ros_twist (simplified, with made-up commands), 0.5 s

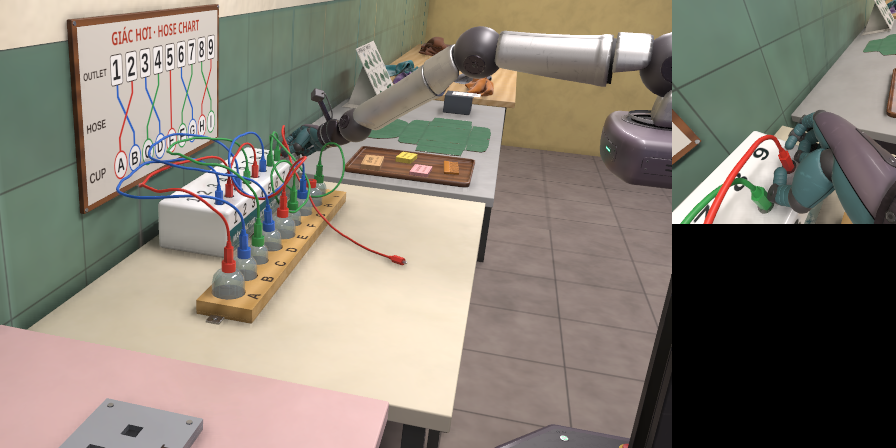R 868 -246 111, 79 16 -59, 25 -97 7, 15, tips 18 26 107, 17 68 108, 6 44 73, -10 39 67, -21 38 58. Base. Camera 369 1385 566, 19 -92 -35, -97 -23 6

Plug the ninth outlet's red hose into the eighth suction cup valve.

twist: {linear: {x: -0.072, y: -0.058, z: 0.086}, angular: {x: -0.15, y: -0.05, z: 0.30}}
gripper: {position: 0.014}
thumb: {thumb_x: 0.000, thumb_y: 0.000, thumb_z: 0.000}
index: {index_x: 0.000, index_y: 0.000, index_z: 0.000}
middle: {middle_x: 0.000, middle_y: -0.001, middle_z: 0.002}
ring: {ring_x: 0.000, ring_y: 0.001, ring_z: -0.008}
little: {little_x: -0.001, little_y: 0.002, little_z: 0.002}
cmd_vel: {linear: {x: 0.000, y: 0.000}, angular: {z: 0.000}}
